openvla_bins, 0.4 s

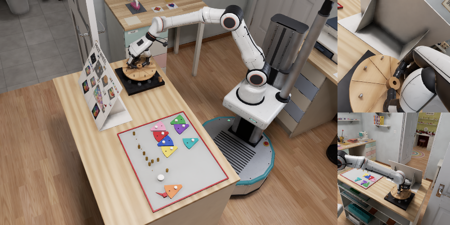R -182 -274 1790, -9 66 74, -89 28 -35, 15, tips 25 40 155, 25 89 157, 9 64 89, -14 61 79, -31 59 72. Base. Camera 1267, 5 -66 -75

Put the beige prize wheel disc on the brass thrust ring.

127 131 131 124 132 125 1 128 128 128 128 128 128 128 128 128 128 128 128 128 128 128 128 128 128
